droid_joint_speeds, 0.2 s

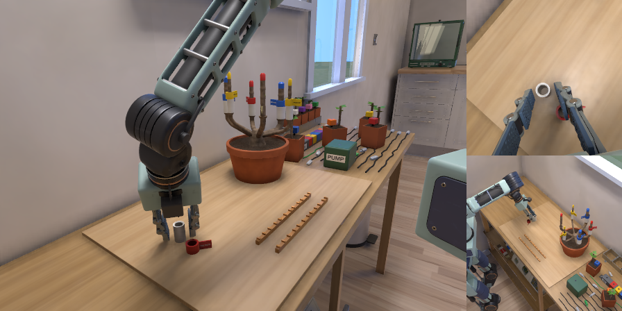R joints -12 69 47 106 75 -62 135, 468 313 43, 47 -12 -88, -24 -97 0, 41. Torso joints 423. Camera -50 416 376, 86 -38 -33, -42 -91 -4

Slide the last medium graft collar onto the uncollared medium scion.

[0.00, 0.00, 0.00, -0.01, 0.01, 0.00, -0.01, 0.85, 0.000]
